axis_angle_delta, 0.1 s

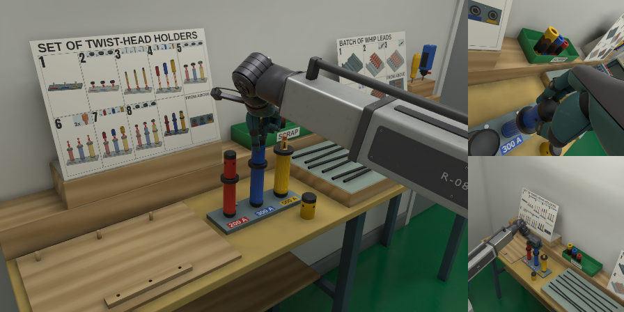R 722 -83 193, 0 -1 -100, 45 -89 1, 24, tips 10 27 121, 26 63 122, 6 69 123, -8 29 64, -17 31 56. Base. Camera 146 581 572, 64 -64 -43, -71 -71 1

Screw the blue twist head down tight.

position: 0.0 0.0 0.1; rotation: 0.03 -0.03 -1.00 0.8; gripper: 2.5; thumb: 0.0 -0.1 0.0; index: 0.0 0.1 0.0; middle: 0.1 0.1 0.0; ring: -0.1 0.0 0.0; little: 0.0 0.0 0.1
base: 0.0 0.0 0.0
